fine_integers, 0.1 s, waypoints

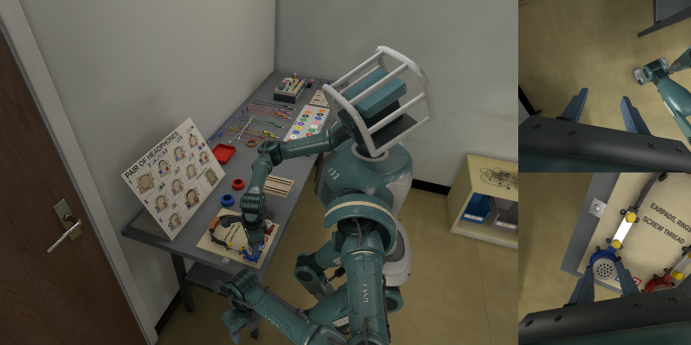R 347 112 45, 0 0 -100, 50 -87 0, 39. L 304 400 66, 1 1 -100, -59 -81 -1, 57. Base. Camera 177 812 950, 16 -76 -62, -98 -20 0
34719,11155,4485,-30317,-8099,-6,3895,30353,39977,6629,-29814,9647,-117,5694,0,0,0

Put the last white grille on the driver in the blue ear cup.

34719,11052,4512,-30331,-8087,-113,3206,30363,39980,6623,-29881,9679,-189,5694,-46,-18,8
